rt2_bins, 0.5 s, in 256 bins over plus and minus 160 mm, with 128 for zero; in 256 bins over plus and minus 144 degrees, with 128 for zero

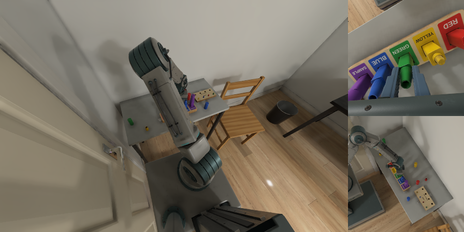R 516 -89 104, 0 0 -100, 32 95 0, 21. Base. Head -19 55. Camera -9 127 775, 54 -18 -82, -32 -95 0

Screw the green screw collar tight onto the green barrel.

0 128 128 128 128 128 128 176 128 128 128 128 128
